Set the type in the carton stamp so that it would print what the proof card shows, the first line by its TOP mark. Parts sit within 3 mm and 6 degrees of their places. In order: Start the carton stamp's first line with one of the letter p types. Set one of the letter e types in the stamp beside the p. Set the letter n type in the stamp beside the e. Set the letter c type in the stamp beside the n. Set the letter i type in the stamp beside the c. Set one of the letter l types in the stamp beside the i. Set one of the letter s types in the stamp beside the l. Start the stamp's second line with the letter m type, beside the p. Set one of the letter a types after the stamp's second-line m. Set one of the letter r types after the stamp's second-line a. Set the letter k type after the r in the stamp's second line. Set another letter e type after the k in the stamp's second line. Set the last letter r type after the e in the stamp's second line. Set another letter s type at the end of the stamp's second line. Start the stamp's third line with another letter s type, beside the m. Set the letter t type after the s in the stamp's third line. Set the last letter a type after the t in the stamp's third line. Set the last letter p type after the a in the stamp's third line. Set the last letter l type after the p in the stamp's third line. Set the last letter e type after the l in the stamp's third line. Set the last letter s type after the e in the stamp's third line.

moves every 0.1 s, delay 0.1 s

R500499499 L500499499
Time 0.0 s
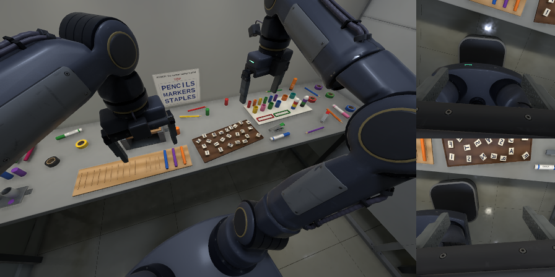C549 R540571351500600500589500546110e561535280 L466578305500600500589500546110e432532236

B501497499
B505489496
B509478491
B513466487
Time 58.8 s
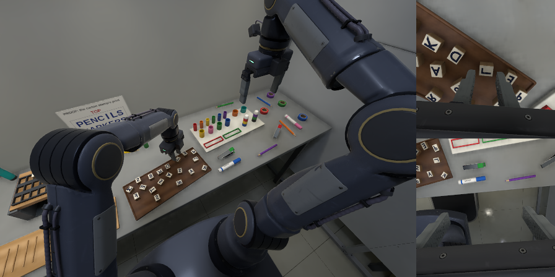C549 R540571351500600500589500546110e561535279 L465652349500600499540500591031e451553282

hold
L499499499
hold
L500500499
L500507499
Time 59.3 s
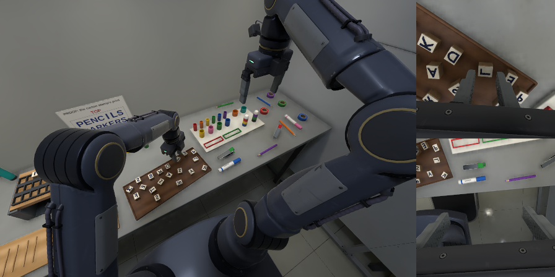C549 R540571351500600500589500546110e561535279 L465652349500600500541500591031e451554283

L499514499
L499514499
L499510499
L500504499
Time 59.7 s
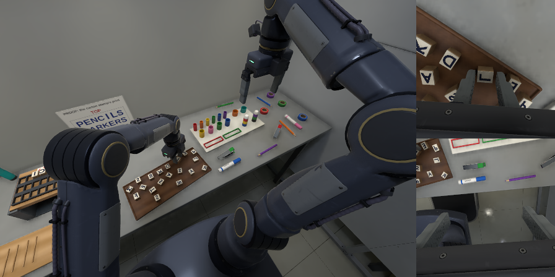C549 R540571351500600500589500546110e561535279 L465658349500600500541500591031e452556285

hold
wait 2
L499499499500500500469
hold
hold
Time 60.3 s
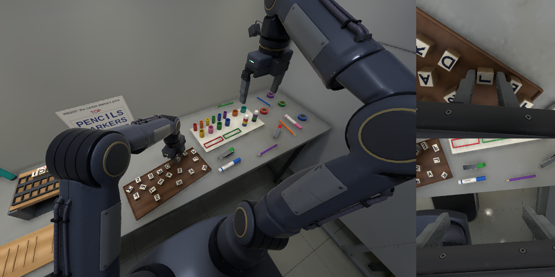C549 R540571351500600500589500546110e561535279 L465658349500600500541500591028e452556285

hold
hold
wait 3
L500493498
L498484498
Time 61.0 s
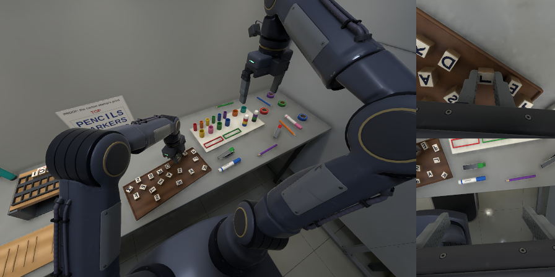C549 R540571351500600500589500546110e561535279 L465658349500600500541500591023e452555284

L490472497
L479464494500499500500
L463465490500497500500
L449471486500495500500
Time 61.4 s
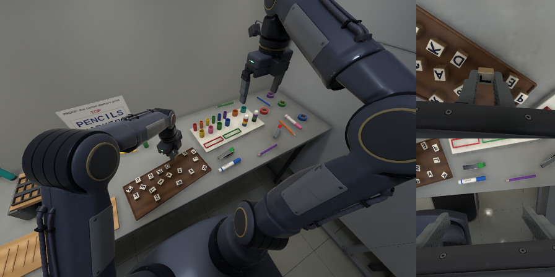C549 R540571351500600500589500546110e561535279 L459646348500600500540500592023e446549278

L441478485500493500500
L439482484500490500500
L438485484500488500500
L439487484500487500500
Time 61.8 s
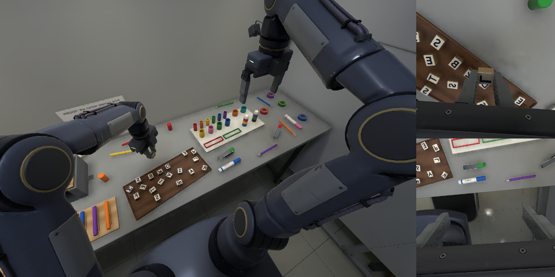C549 R540571351500600500589500546110e561535279 L434637341500600501529499596023e434544269

L439489484499486500500
L440490485499486501500
L439491485500485501500
L439492484500485500500
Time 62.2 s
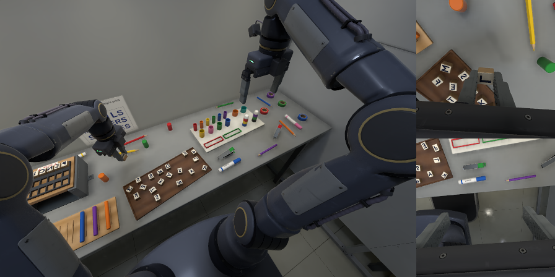C549 R540571351500600500589500546110e561535279 L407632335500600500508500600023e426543265

L438492484500486500500
L438493484500486500500
L438494484500486501500
L439495484500486501500
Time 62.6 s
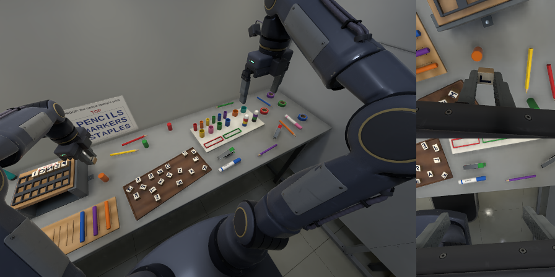C549 R540571351500600500589500546110e561535279 L380629329501600500486500599023e417546264

L437496484500485500500
L437497484501486500500
L437499484501487501500
L440500484500488501500
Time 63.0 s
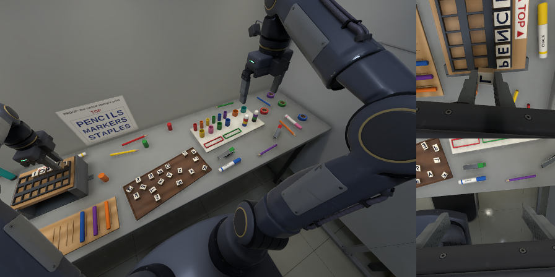C549 R540571351500600500589500546110e561535279 L353628322500600500466500594023e405554267

L447502486500491500500
L456503489500494500500
L469505492500496501500
L484506495
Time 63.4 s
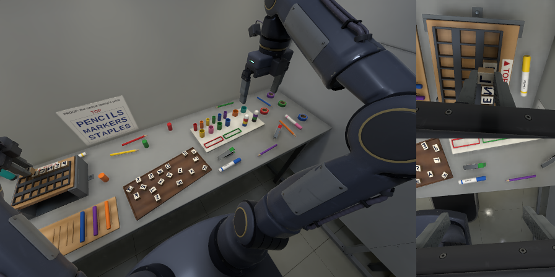C549 R540571351500600500589500546110e562535279 L332629317501600500454500589023e394566270

L494503498
hold
hold
hold
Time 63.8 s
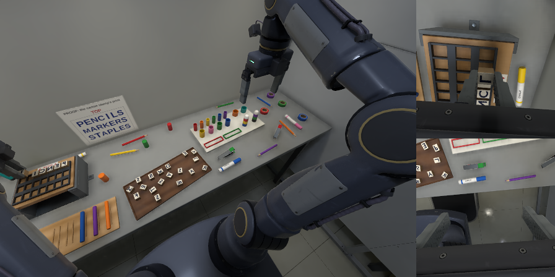C549 R540571351500600500589500546110e562535279 L329631316500600500454500589023e392568270

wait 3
L501499499
hold
hold
L501507499
L501513499
L501514499
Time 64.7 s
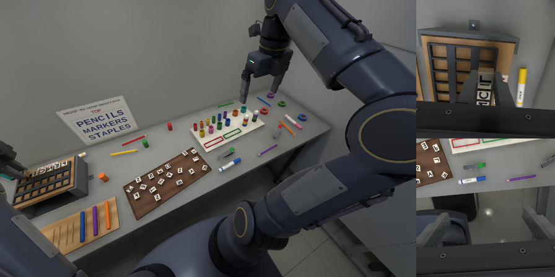C549 R540571351500600500589500546110e562535279 L329634316500600500454500589023e393568270

L500512499
L501512499
L501512500
L501511499
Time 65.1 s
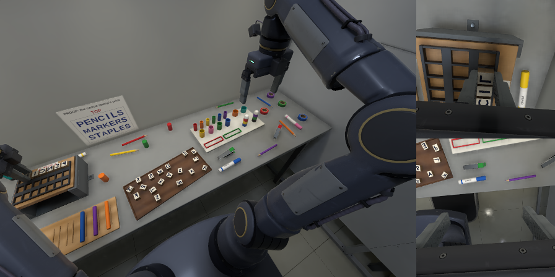C549 R540571351500600500589500546110e561535280 L329638316499600500454499589023e392568270

L501508499
L501504499
L501501499
L501500499
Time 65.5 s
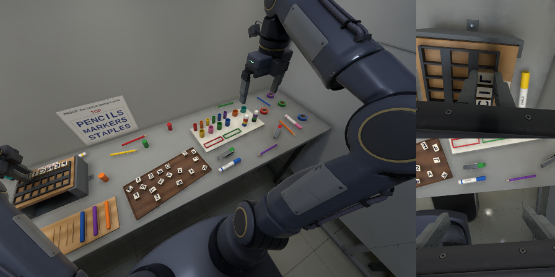C549 R540571351500600500589500546110e561535280 L329638316499600500454499589023e392568270

hold
hold
L501500499500500500510
L501500499500500500508
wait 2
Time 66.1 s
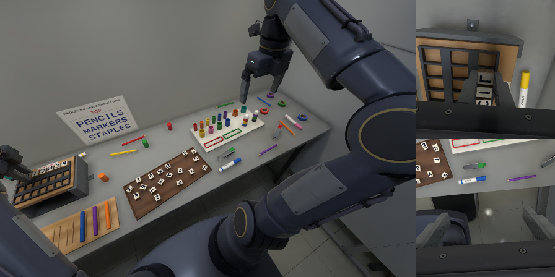C549 R540571351500600500589500546110e562535279 L329638316500600500454500589024e392568270

hold
hold
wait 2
L500492499
L504486499
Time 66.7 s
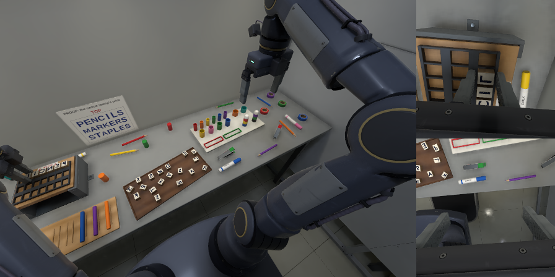C549 R540571351500600500589500546110e562535279 L329637316500600500454500589031e392568270

L519484497500499500500
L537485495
L551488494500499500500
L559493493
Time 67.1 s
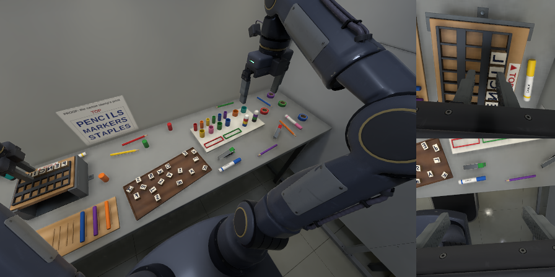C549 R540571351500600500589500546110e562535279 L343631315500600500453500588031e402555265

L561498493500499499500
L561500493
L561501493500498500500
L561502492
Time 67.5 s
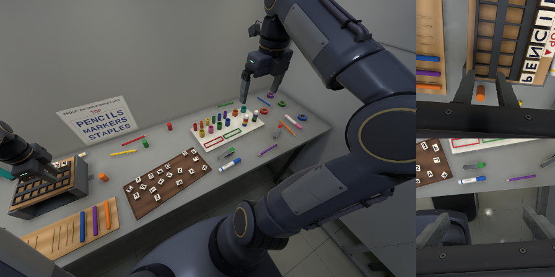C549 R540571351500600500589500546110e561535280 L369631312499600501451499587031e415542255

L561503492499499499500
L560504493499499499500
L561506493500498499500
L560507493
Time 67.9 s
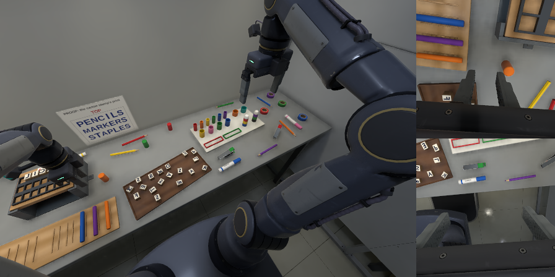C549 R540571351500600500589500546110e561535280 L395633309500600500449500586031e424536247

L561508493500499500500
L560509493500499500500
L558510493500498499500
L558512493500498499500
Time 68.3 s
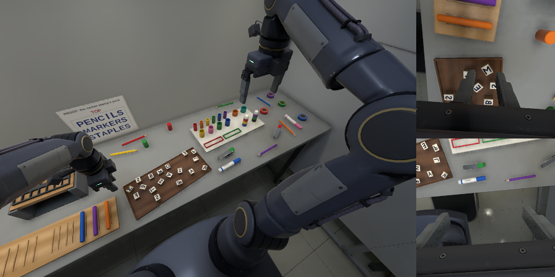C549 R540571351500600500589500546110e561535280 L421637307500600500447499585031e431534243

L559516493
L557519493500499500500
L547522494
L537524495500499499500
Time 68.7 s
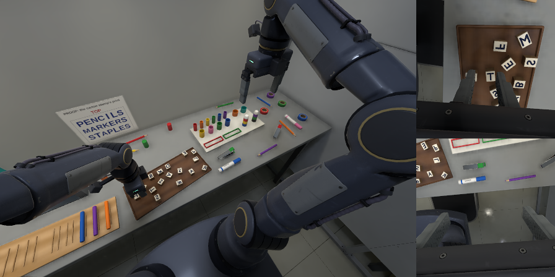C549 R540571352500600500589500546110e561535280 L444645305499600500446499584031e440534247

L522521497
L509515498
L502507498
hold
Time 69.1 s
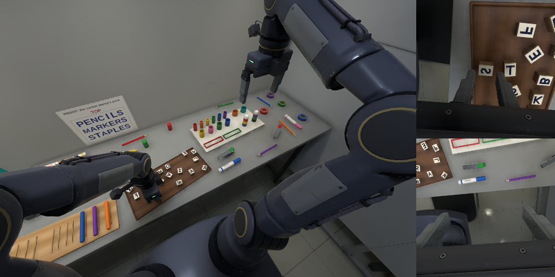C549 R540571352500600500589500546110e561535280 L450652304500600500445500584031e444535252

hold
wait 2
L499500500
hold
hold
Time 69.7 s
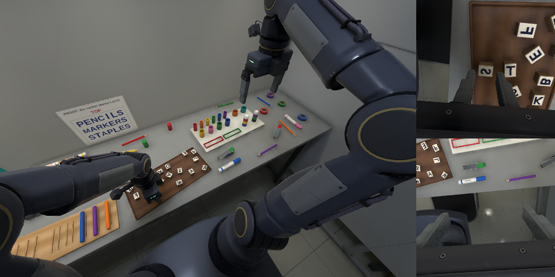C549 R540571352500600500589500546110e561535280 L450652304500600500445500584031e444535252

hold
L499507498
L499514498500501500500
L500514498
L500510498
